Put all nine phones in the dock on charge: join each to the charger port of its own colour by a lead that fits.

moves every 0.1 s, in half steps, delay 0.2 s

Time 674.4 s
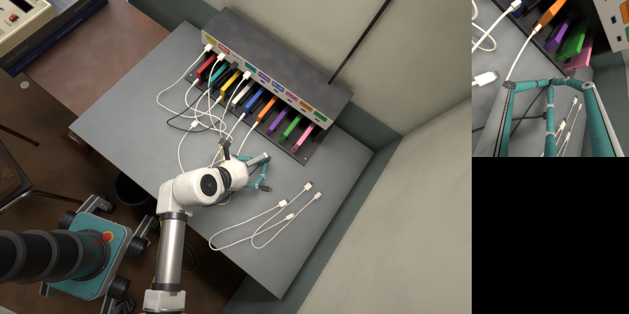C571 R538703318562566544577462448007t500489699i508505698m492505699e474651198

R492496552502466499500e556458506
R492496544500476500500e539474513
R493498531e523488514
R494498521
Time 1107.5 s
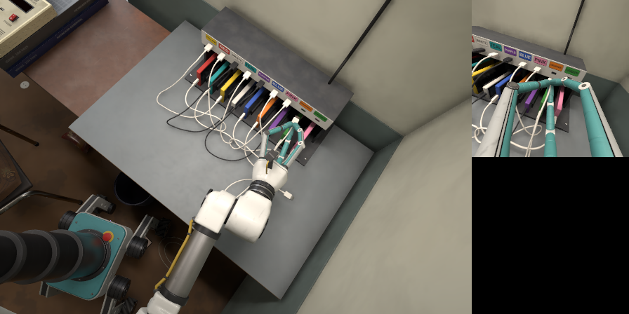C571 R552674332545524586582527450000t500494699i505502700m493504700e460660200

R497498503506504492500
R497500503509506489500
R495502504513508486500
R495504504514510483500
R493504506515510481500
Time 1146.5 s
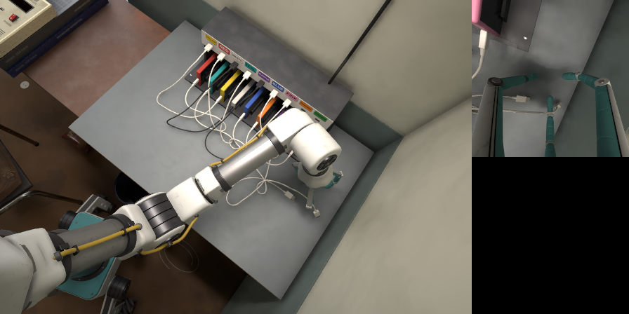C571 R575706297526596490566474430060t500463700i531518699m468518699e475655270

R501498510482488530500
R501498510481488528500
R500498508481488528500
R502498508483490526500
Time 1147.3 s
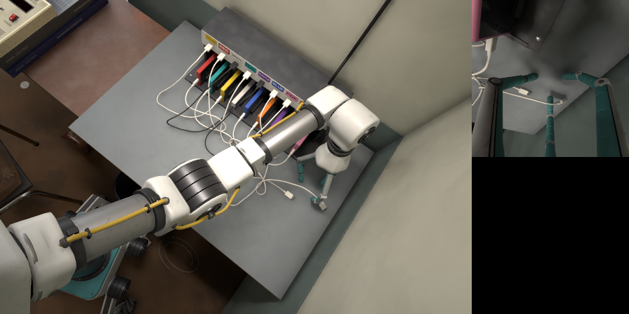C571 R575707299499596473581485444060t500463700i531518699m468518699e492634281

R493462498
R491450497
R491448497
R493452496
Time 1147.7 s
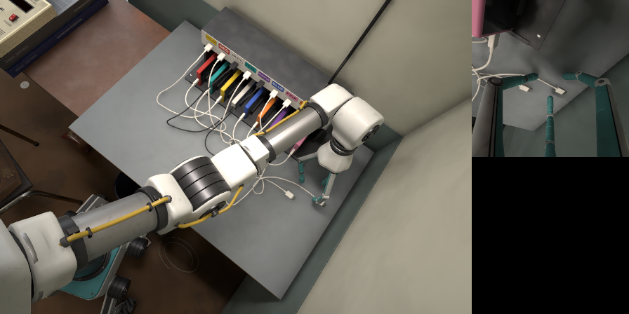C571 R575705298498596472582486444060t500463700i531518699m468518699e492634281

R494466495
hold
hold
hold
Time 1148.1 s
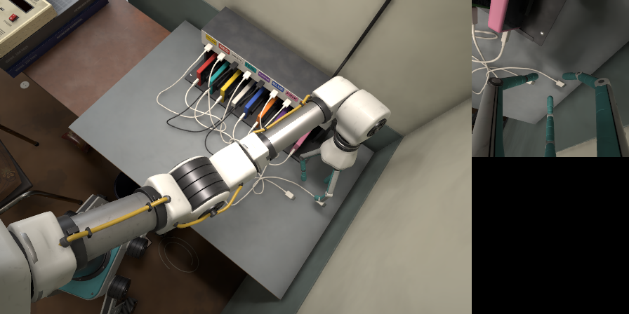C571 R574698298498596472582486444060t500463700i531518699m468518699e492634281

hold
hold
hold
R487488500507496494500t500506500i495497500m505498500
R479480500514492485500t500511500i491494500m509495500
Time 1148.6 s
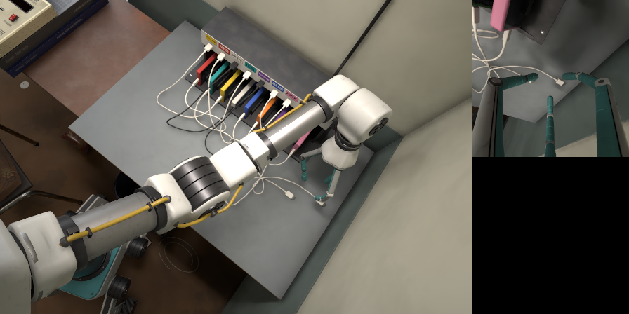C571 R574697298498596472582486444060t500463700i531518699m468518699e492634281

R468474499521486479500t500512500i490494500m510495500e448582457
R464470498526484474500t500512500i490494500m510494500
R458468500528480473500t500511500i490494500m510494500
R456468500529480471500t500505500i496498500m508495500
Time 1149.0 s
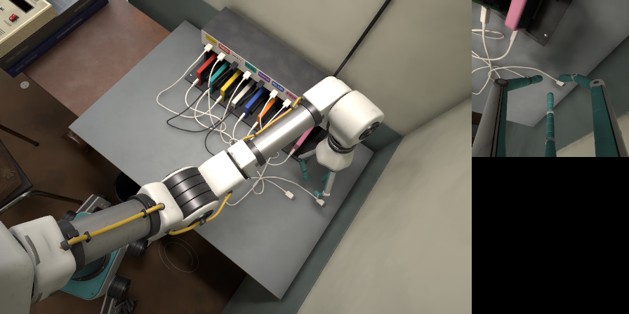C571 R572694299509598481583483448034t500478700i521512699m479512699e484646276

R459470502528482473500t500504500i496498500m504498500
R463476502523486479500t500503499i497498499m502499499
R470480503520488482500t500508498i491495497m507496498
R472484504518488482500t500501500i499499500m501500500
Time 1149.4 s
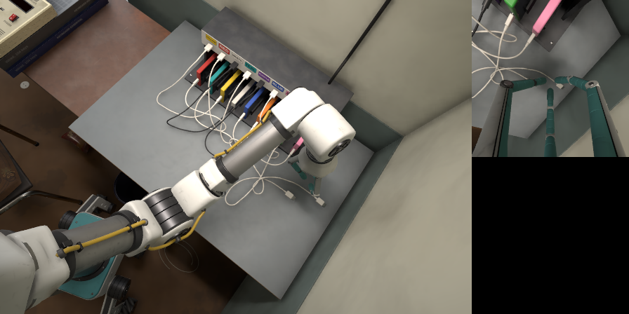C571 R567691300523597496585478453019t500484700i515508699m486508699e474655271

R465484510523484481500t500504499i495497499m506497499
R456482515529482477500t500496501i503502502m497502502
R450484521532480474500i503502501
R449486523534478473500
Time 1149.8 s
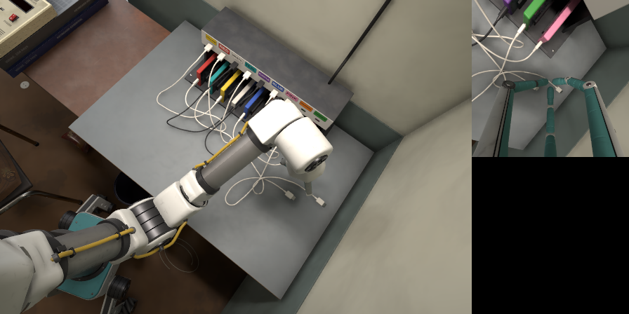C571 R562688303535593512586473457008t500489698i509505698m491505698e463664265

R448492528534478473500
R450494529534478473500m499500500
R451500533532478474500
R454502534531480476500
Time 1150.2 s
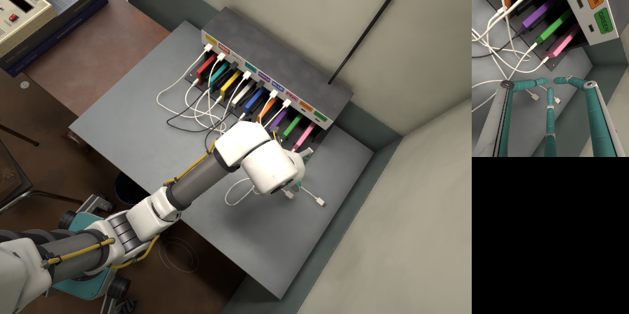C571 R555686309545583533587468463016t500485699i513507699m488507700e448671259

R458508535529480479500
R462510534528482483500
R468516534527482484500
R472518533525482484500
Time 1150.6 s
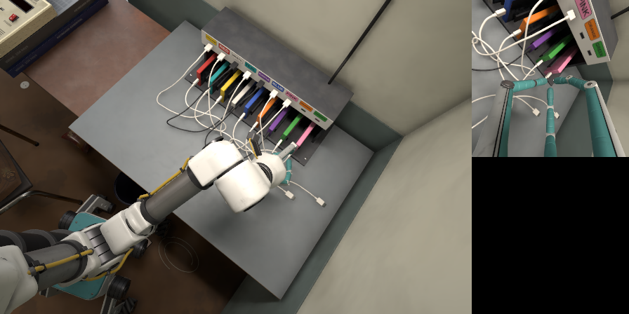C571 R550686316550572548587463466017t500485699i513507699m487507700e437673254

R480522531521484487500
R488526529516488491500
R495526524512492492500
R500526521
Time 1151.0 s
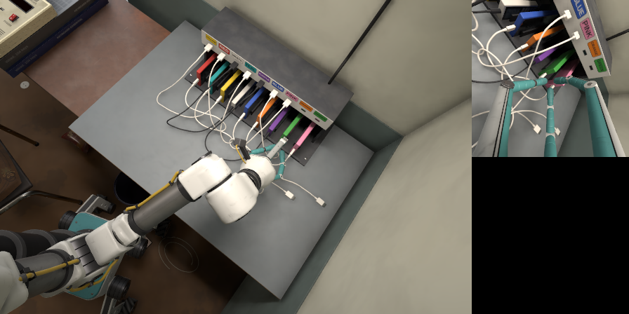C571 R546689323550560562587460470017t500485699i513507699m487507700e428675248

hold
hold
hold
hold
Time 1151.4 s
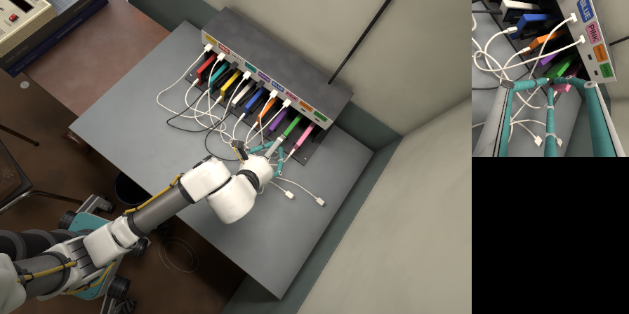C571 R546693325550557565586459470017t500485699i513507699m487507700e427675247

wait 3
R501508504502502499500
R505520509503502497500
R505528511505500496500
R505530511507500494500
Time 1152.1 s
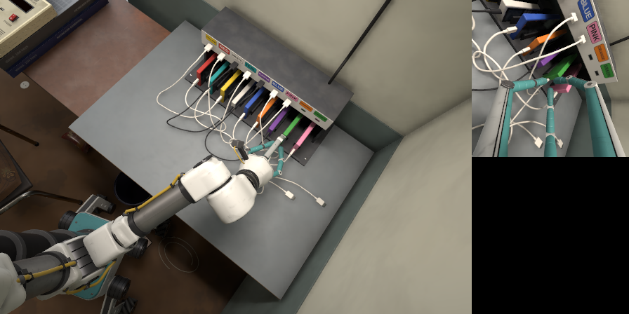C571 R547693326550557565586459470017t500485699i513507699m487507700e427675248

R504526507
R501522504505500496500
R501514502
hold
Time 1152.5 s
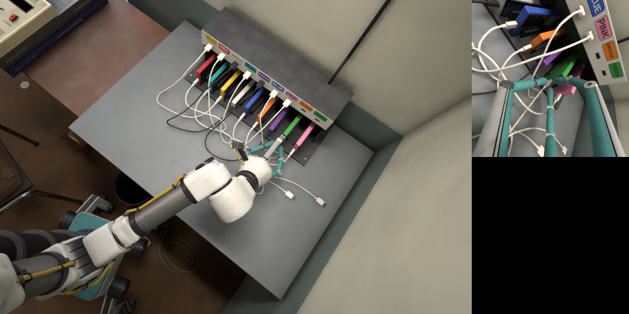C571 R548699328552554567585458468017t500485699i513507699m487507700e426675247

hold
R498498499
hold
Rt500504500i496498500m505497500
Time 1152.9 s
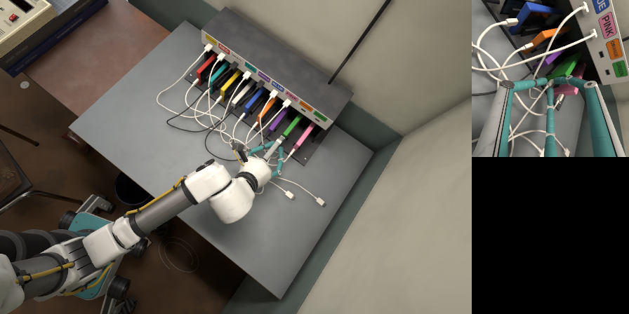C571 R548700328552553567585458468017t500485699i513507699m487507700e426675247

hold
Rt500504500i496498500m505497500
Rt500504500i496498500m505497499
Rt500505500i496498500m501500499
Rt500499500i496498500
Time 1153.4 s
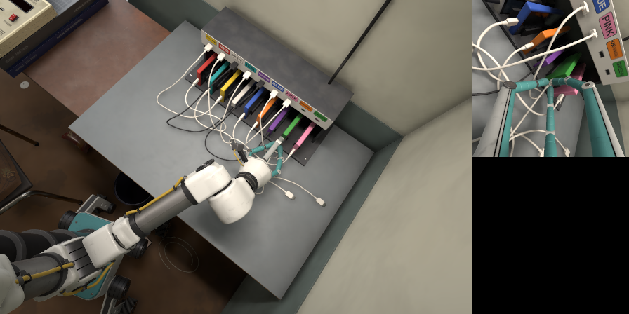C571 R548700328552553567585458468008t500489699i509505699m491505700e426675247

Rt500504499i496497499m506496498
Rt500510496i489493495m514491495
Rt500513495i486492493m517490493
hold
hold
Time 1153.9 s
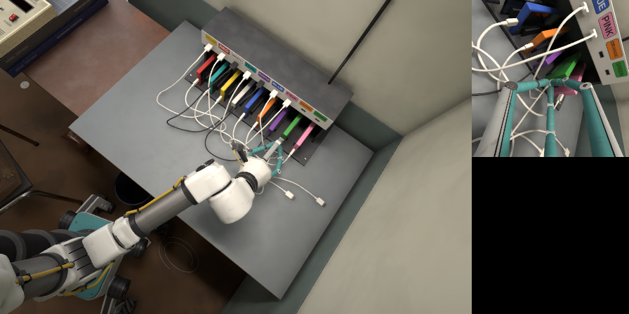C571 R548700328552553567585458468003t500492699i506503699m493505700e426675247

Ri487492494m516489493
Rt500513495i485491493m518488492
Rt500515494i483490492m520487490
Ri482490492m521487490
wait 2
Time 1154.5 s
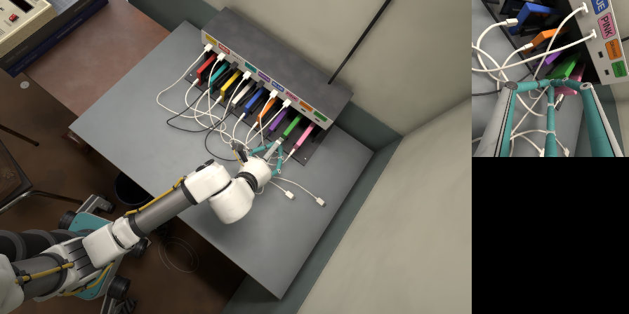C571 R548700328552552568585458468002t500492699i505503698m493505700e426675247

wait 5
R498500501t500516494i481489491m521485489
R501498502m522485489
R501498504
R504498505
R504498507
R505498509
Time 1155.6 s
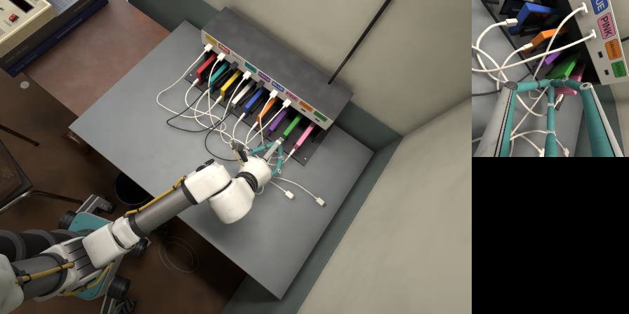C571 R548699328552552568585458468001t500492699i505503698m493505700e426675247

R505498511
hold
R505500509
Ri484491493m522485489
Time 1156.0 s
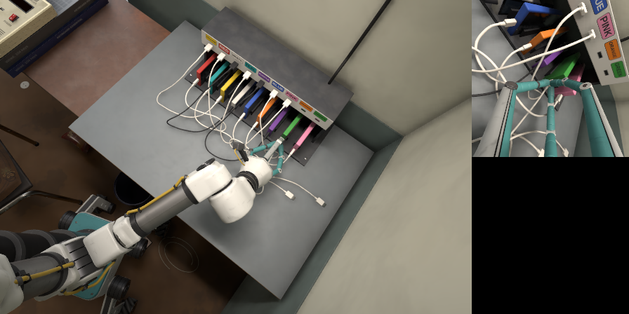C571 R549699329552553567585458468000t500492699i504502697m494505699e427675248

hold
R502502508
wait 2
R503502510t500518492i483491492m523483487
Rt500519492i482491492m524482487
R503502512
hold
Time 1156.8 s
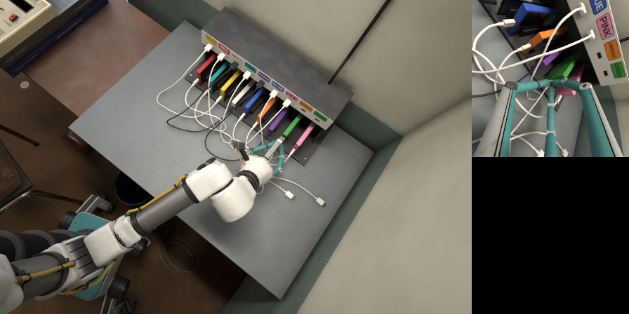C571 R549699329552553567585458468000t500493698i503502697m494505699e427675248

hold
hold
hold
hold
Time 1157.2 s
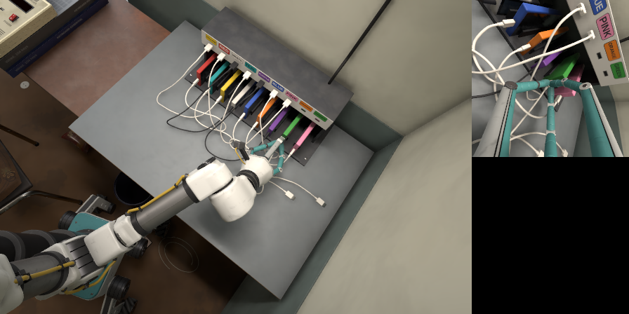C571 R549699329552553567585458468000t500493698i503502697m494505699e427675248

hold
R505504511t500521491i481490491m526480485
R506504513i480490491m527479484
hold
R506504515i481490492
hold
hold
Ri478488490m528484486
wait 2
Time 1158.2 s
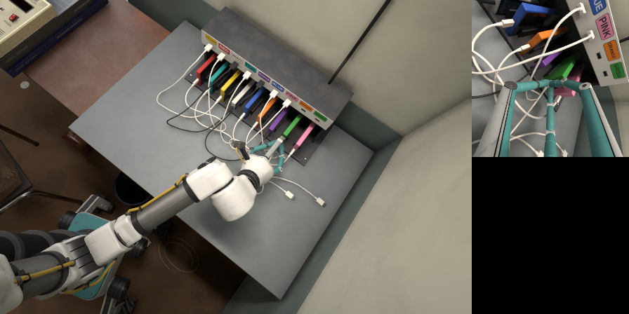C571 R549699330552552567585458468000t500493698i501501696m494505699e428675248

R502506508t500519493i481489491m525484487
R499504502t500518493i483490492m524484488
R496504499i484490492m523485488
R495504497t500517494i484490493m522485489
R494502495
R494502495t500516494i484490492m521485489
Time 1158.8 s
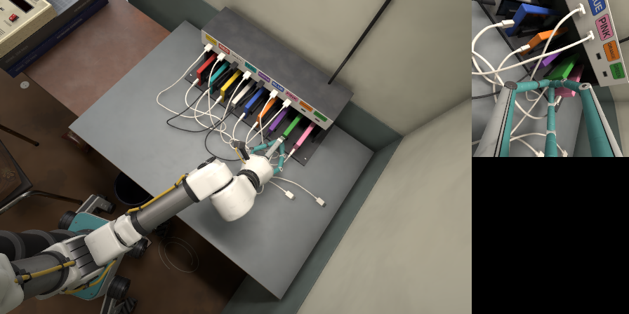C571 R549699329552552568585458468000t500493698i501501696m494506699e427675248

R494502495m520484490
hold
hold
hold
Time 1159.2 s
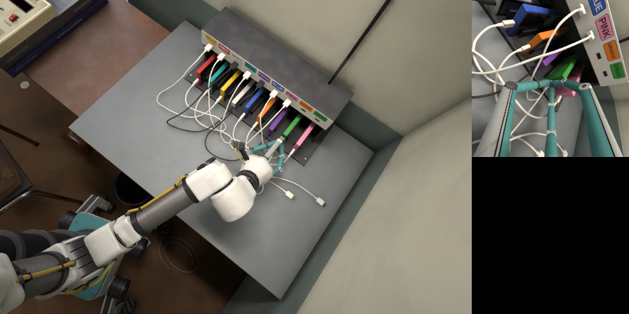C571 R549699329552552568585458468000t500493698i502502697m495506699e427675247

hold
R496502499t500508497i492495496m510492495
Rt500499500i500500501m500500501
Ri501500500m499500500
Rt500498500i501501500m499500500
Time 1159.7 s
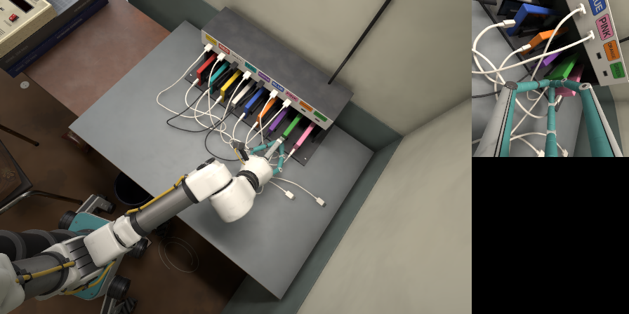C571 R549699329552552568585458468000t500493698i502502697m494506700e426675247

R498496499t500498500i502501499m498500499
R495490497t500498500i502501500m497501500
R494478493498500501500t500494500i508504501m493502499
R491466490495500504500i508504502m494501500
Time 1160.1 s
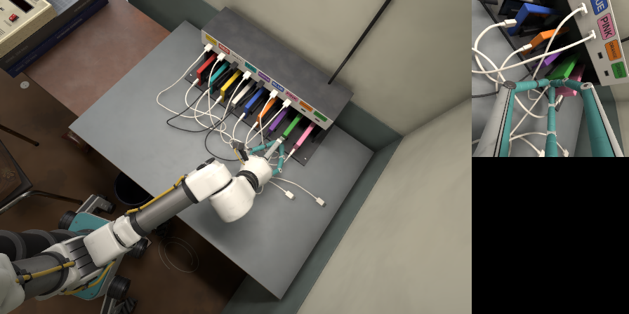C571 R549699329552553567585458468006t500489699i505504697m492508700e426675247

R492458486493504504500t500496501i507503502
R497454482492510507500i503502501
R500460479493516506500
R506468479495522506500i501501500
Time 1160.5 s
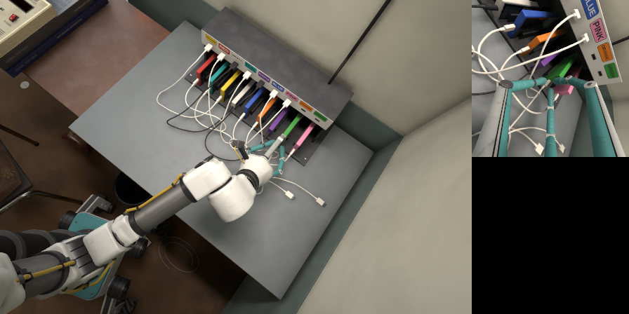C571 R548695327552555565585458468019t500484699i513507699m486509700e427675248

R509476481495526504500
R511480480497528503500
R513482481497528503500
R517486480497528503500
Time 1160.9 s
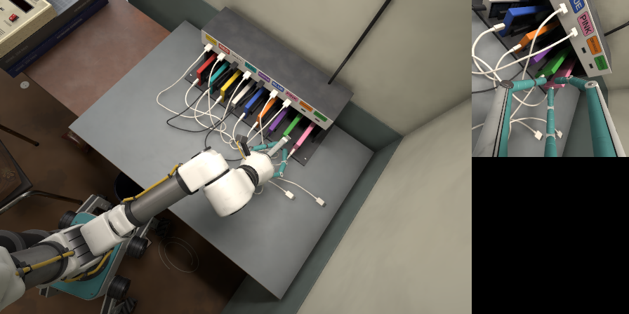C571 R550690323558559556582460458020t500484700i514508699m486509700e424674256

R517488480497528503500
R519492480497528503500
R517494480499528502500
R517496480501528502500
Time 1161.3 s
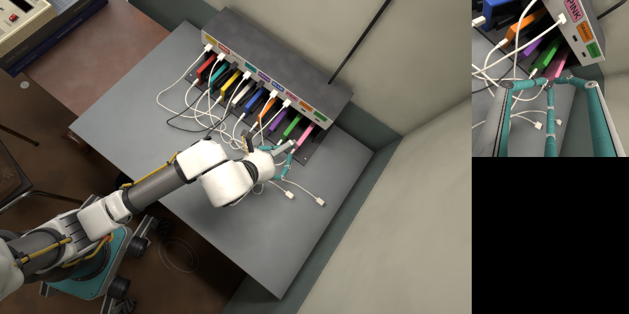C571 R553689319564561546575461447020t500484700i514508699m486509700e422672263

R520496482501528502500
R520498482501530502500
R525502478501536504500
R528504475501540504500
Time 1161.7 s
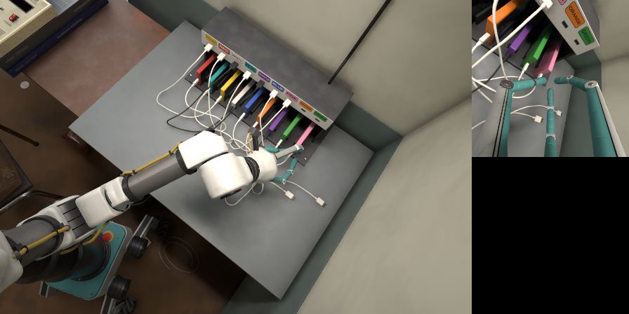C571 R557689316570562536567462436020t500484700i514508699m486509700e421670271

R529506477501542504500
R525506478501538504500
R516502485501526502500
hold
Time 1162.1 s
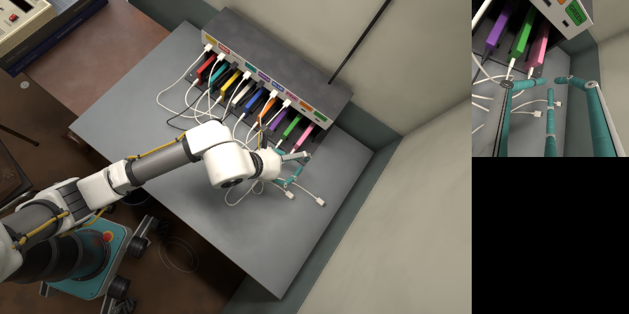C571 R562690311574564521552465423020t500484700i514508699m486509700e421666281

R501498496500506500500
hold
hold
hold
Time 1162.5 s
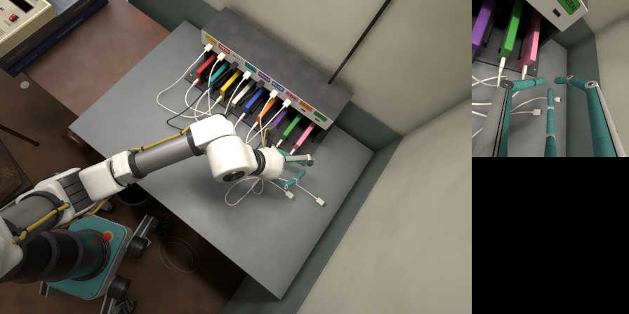C571 R563690310575564516548465419020t500484700i514508699m486509700e422664283

hold
R501498496500508500500t500496500i503501500m497501500e505498503
R502502491499518498500e506500500
R505504488498526499500i503501500e510502497
R504506486497532497500e513504494
R506508484497536497500e517504495
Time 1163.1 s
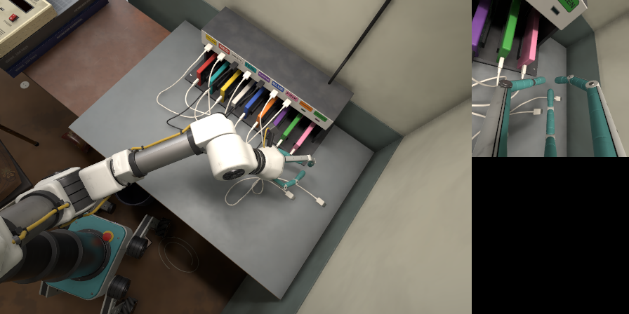C571 R564691309576564512543465417026t500480700i516509699m484510700e422664283

R508508483496540495500e519496507
R509510483496544495500e523490520
R510510485496546495500
R512512484496548495500
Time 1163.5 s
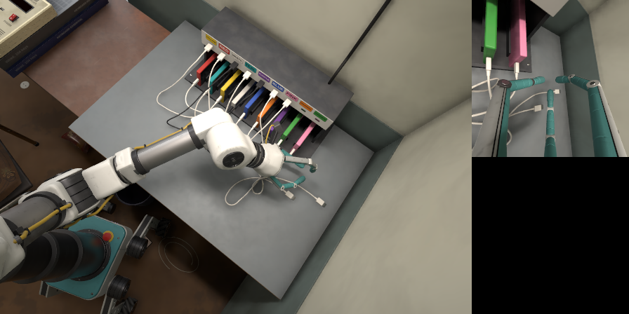C571 R565693305577563495525462411027t500480700i517510699m483510700e424664284

R512514484496548493500
R513514486496548493500
R513514488498546492500
R513514488498544492500
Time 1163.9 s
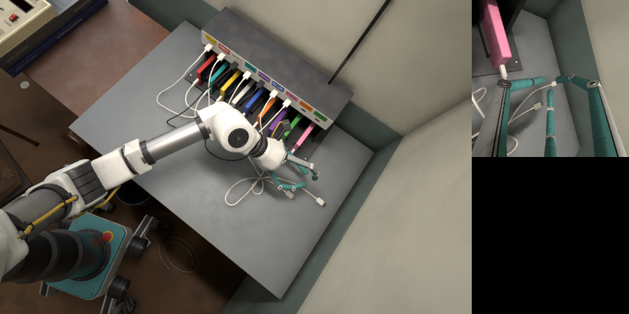C571 R567695301575561474500460408027t500480700i517510699m483510700e430661289

R514512490498540494500
R512512490496536495500
R510508491498530494500
R506506492499520496500
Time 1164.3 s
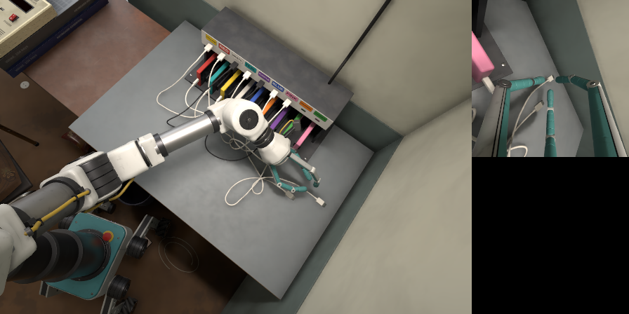C571 R569698298569558456477459412027t500480700i517510699m483510700e439658292

hold
hold
R498496499500502500500
hold
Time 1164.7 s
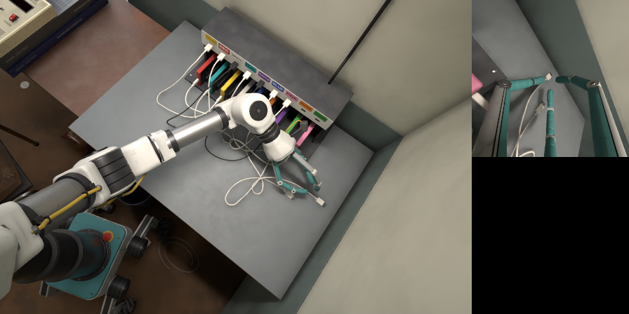C571 R570699297564556448467459415027t500480700i517510699m483510700e443657293

hold
hold
R508500491501500502500
R518504482503498503500
